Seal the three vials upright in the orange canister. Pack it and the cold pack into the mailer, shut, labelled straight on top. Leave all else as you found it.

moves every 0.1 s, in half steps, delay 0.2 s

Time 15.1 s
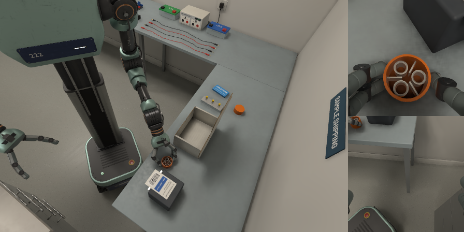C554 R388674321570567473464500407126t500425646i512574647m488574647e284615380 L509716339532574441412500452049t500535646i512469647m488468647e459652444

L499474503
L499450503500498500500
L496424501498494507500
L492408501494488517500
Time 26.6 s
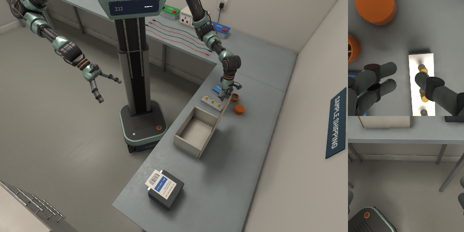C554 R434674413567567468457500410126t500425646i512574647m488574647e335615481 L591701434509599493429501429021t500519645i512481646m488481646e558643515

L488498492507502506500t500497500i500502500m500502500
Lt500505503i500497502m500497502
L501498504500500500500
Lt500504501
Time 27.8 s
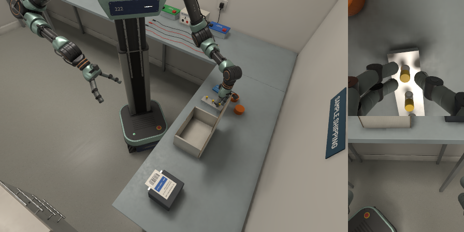C554 R434674413567567468457500410126t500425646i512574647m488574647e335615481 L587710430500600500426500432019t500519646i512483647m488483647e553645501

Lt500496500i500504500m500505500
Lt500495500i500505500
Lt500495500i500505500m500506500
Lt500495500i500505500m500506500
Lt500495500i500505500m500506500
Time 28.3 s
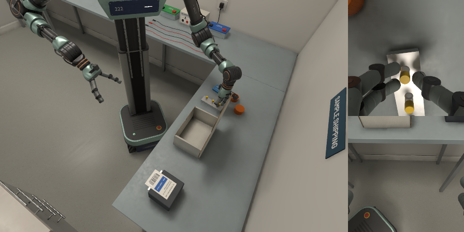C554 R434674413567567468457500410126t500425646i512574647m488574647e335615481 L587710430500600500426500432012t500515646i512486647m488487647e553645501

Lt500495500i500505500m500506500
Lt500499500i500503500m500505500
Lt500498499i500502499m500502499
L501496502
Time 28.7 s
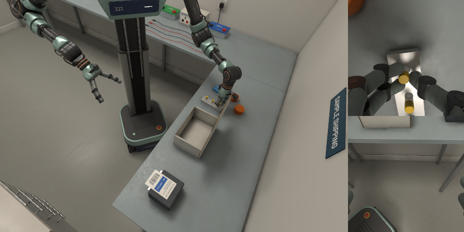C554 R434674413567567468457500410126t500425646i512574647m488574647e335615481 L587710430500600500426500432003t500511646i512490647m488492647e553645501

L499478503m500500499
L501454504
L516438513
L538436527
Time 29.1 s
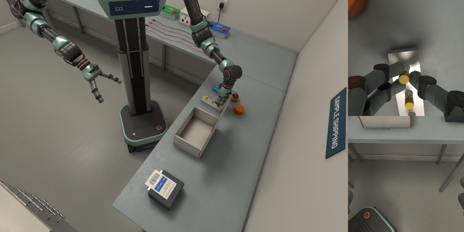C554 R434674413567567468457500410126t500425646i512574647m488574647e335615481 L587707430500600500426500432003t500511646i512490647m488492647e553645502

L571458546
L596486563
L602504567
L596508563
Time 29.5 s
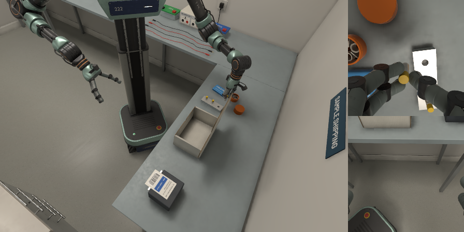C554 R434674413567567468457500410126t500425646i512574647m488574647e335615480 L598697437500600500426500432003t500511646i512490647m488492647e563640508

L562522541
L529532521
L507524506
hold
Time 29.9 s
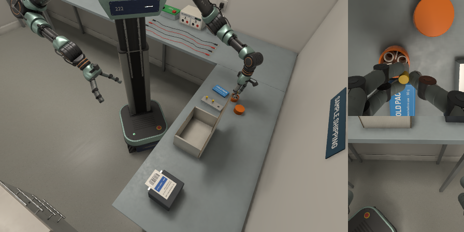C554 R434674413567567468457500410126t500425646i512574647m488574647e335615480 L615701447500600500426500432003t500511646i512490647m488492647e572632514

hold
hold
hold
L499498503
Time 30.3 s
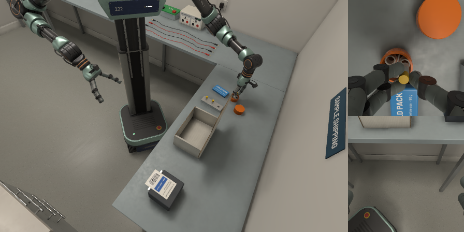C554 R434674413567567468457500410126t500425646i512574647m488574647e335615480 L615703447500600500426500432003t500511646i512490647m488492647e571632513

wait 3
L497500503
L497506503
L497510503
L497510503
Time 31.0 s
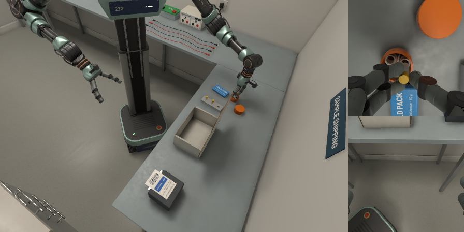C554 R434674413567567468457500410126t500425646i512574647m488574647e335615480 L615703448500600500426500432003t500511646i512490647m488492647e571632513

L498508501
L498508501
L499508503
L499510503
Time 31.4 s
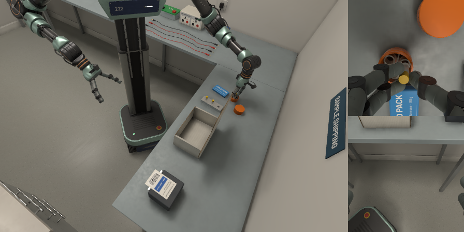C554 R434674413567567468457500410126t500425646i512574647m488574647e335615480 L615706448500600500426500432003t500511646i512490647m488492647e570633512

L499510503
L498508501
L498510501
L500510500
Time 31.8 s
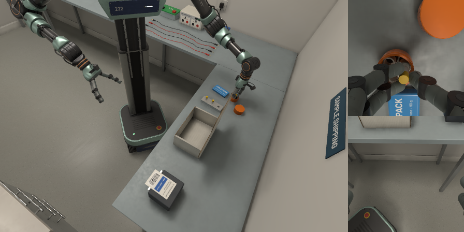C554 R434674413567567468457500410126t500425646i512574647m488574647e335615480 L615708448500600500426500432003t500511646i512490647m488492647e570634512

L501506502
hold
hold
hold
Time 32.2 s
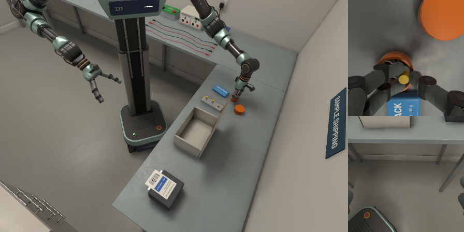C554 R434674413567567468457500410126t500425646i512574647m488574647e335615480 L615710448500600500426500432003t500511646i512490647m488492647e569635510

Lt500499500i500501500
Lt500501500i500499500m500499500
Lt500502500i500498500m500498500
Lt500503500i500497500m500497500
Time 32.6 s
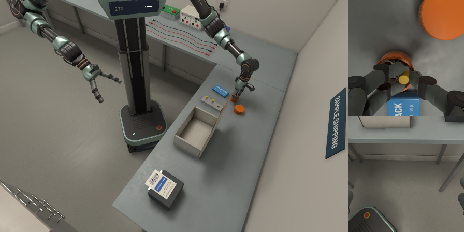C554 R434674413567567468457500410126t500425646i512574647m488574647e335615481 L615710448500600500426500432003t500512646i512490647m488492647e569635511

Lt500504500i500496500m500496500
Lm500494500
hold
Lm500497500
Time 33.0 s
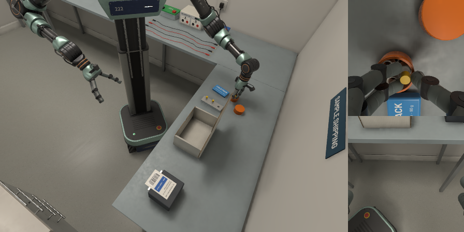C554 R434674413567567468457500410126t500425646i512574647m488574647e335615480 L615710448500600500426500432010t500515646i512487647m488489647e569635511

hold
hold
L498474501t500502500i500497500m500497500
L493450498
L462450489
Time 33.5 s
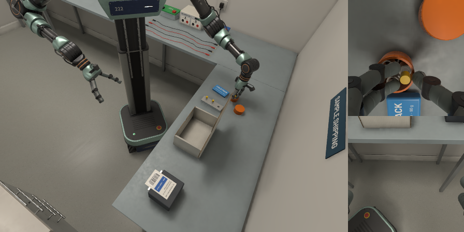C554 R434674413567567468457500410126t500425646i512574647m488574647e335615480 L615710448500600500426500432014t500516646i512485647m488485647e569635511

L424466479
L398482472
L388492467
L392498468
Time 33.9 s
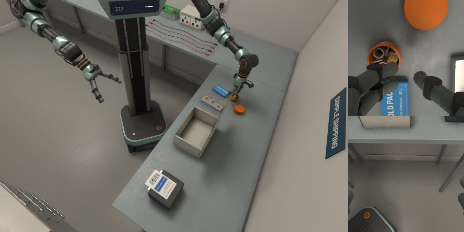C554 R434674413567567468457500410126t500425646i512574647m488574647e335615481 L607702445500600500426500432018t500518646i512483647m488483647e569635515

L400500471
L426498478
L450498486
L475500495
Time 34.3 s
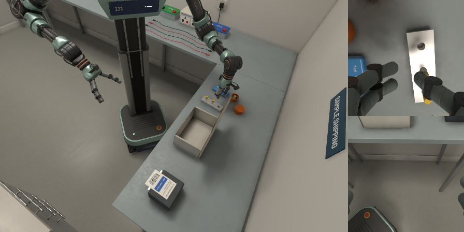C554 R434674413567567468457500410126t500425646i512574647m488574647e335615481 L584701438501600500426500432019t500518646i512482647m488482647e557643513

hold
hold
hold
L501518502
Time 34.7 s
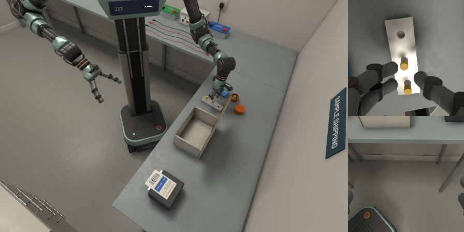C554 R434674413567567468457500410126t500425646i512574647m488574647e335615481 L578701436500600500426500432019t500518646i512482647m488482647e551646511

L501538502
L501542502
L501534502
L501520502
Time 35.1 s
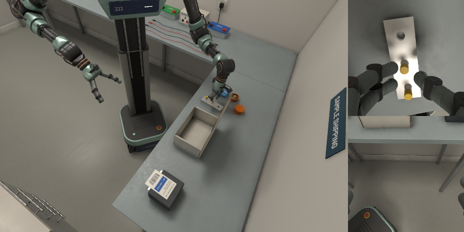C554 R434674413567567468457500410126t500425646i512574647m488574647e335615481 L578705436500600500426500432019t500518646i512482647m488482647e550647511

hold
hold
hold
L499498503t500494500i500506500m500506500
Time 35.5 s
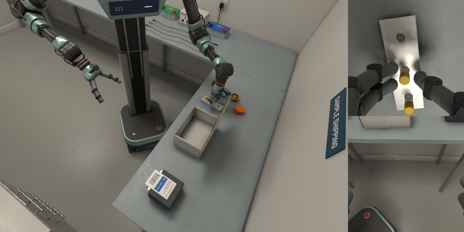C554 R434674413567567468457500410126t500425646i512574647m488574647e335615480 L578710436500600500426500432019t500518646i512482647m488482647e549648510

hold
Lt500494500i500506500m500506500
Lt500494500i500506500m500506500
Lt500494500i500506500m500506500
Lt500499499i500507499m500506499
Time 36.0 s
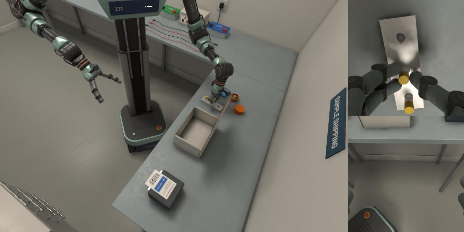C554 R434674413567567468457500410126t500425646i512574647m488574647e335615480 L578710436500600500426500432008t500513646i512488647m488488647e549648510

Lt500497499i500503499m500502499
Lt500496498i500503498
L501488502
L499468503
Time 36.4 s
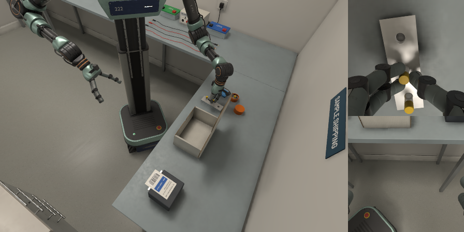C554 R434674413567567468457500410126t500425646i512574647m488574647e335615480 L578710436500600500426500432003t500511646i512491648m488492647e549648510

L504448505
L514434510
L542442521
L576470538
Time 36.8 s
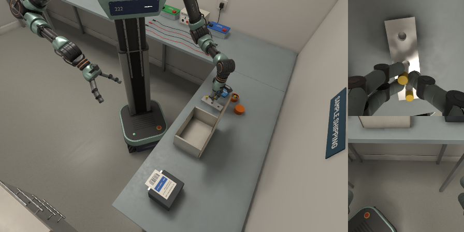C554 R434674413567567468457500410126t500425646i512574647m488574647e335615480 L579703437500600500426500432003t500510646i512490647m488491647e551647511

L600492550
L610498555
L607502552
L599506549
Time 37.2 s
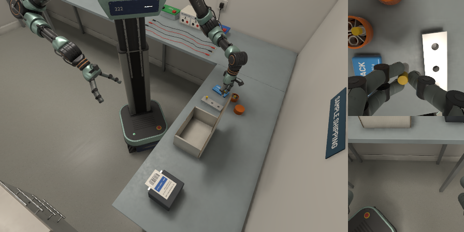C554 R434674413567567468457500410126t500425646i512574647m488574647e335615480 L595697445500600500426500432003t500510646i512490647m488491647e565638518

L573514537
L537526520
L512528508
L501514502
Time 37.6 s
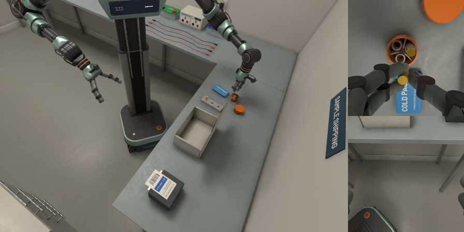C554 R434674413567567468457500410126t500425646i512574647m488574647e335615480 L614700454500600500426500432003t500510646i512490647m488491647e574629521

hold
hold
hold
L499502503
L497506503
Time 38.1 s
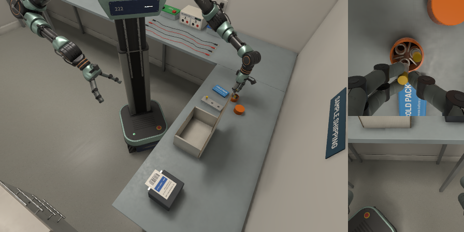C554 R434674413567567468457500410126t500425646i512574647m488574647e335615480 L615703454500600500426500432003t500510646i512490647m488491647e573630520

L497508503
L497510503
L497510503
L498510501
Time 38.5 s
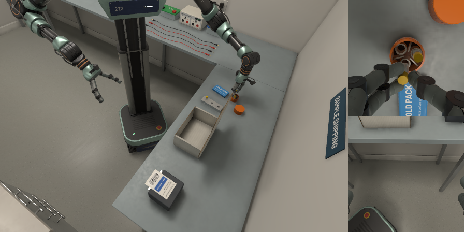C554 R434674413567567468457500410126t500425646i512574647m488574647e335615480 L615704454500600500426500432003t500510646i512490647m488491647e573630520

L499510503
L499508503
L499510503
L498510501
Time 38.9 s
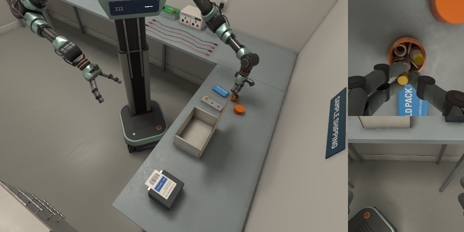C554 R434674413567567468457500410126t500425646i512574647m488574647e335615481 L615707454500600500426500432003t500510646i512490647m488491647e572631519

L498510501
L498508501
L500508500
hold
